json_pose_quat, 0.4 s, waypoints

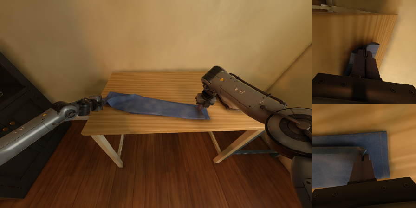R 709 -266 836, 17 -1 -98, -6 -100 0, 3. L 766 382 833, 85 -4 -53, 53 -2 85, 7. Base. Head 2 45. Camera 241 3 1334, 71 2 -71, 3 -100 0
{"right": {"position": [0.709, -0.266, 0.836], "rotation": [0.002, 0.996, -0.027, 0.088], "gripper": 0.003}, "left": {"position": [0.766, 0.382, 0.833], "rotation": [0.351, 0.634, 0.604, 0.332], "gripper": 0.007}, "base": [0.000, 0.000, 0.000], "head": [0.034, 0.785]}

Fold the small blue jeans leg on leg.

{"right": {"position": [0.714, -0.282, 0.838], "rotation": [0.002, 0.996, -0.027, 0.087], "gripper": 0.004}, "left": {"gripper": 0.004}, "head": [0.032, 0.785]}
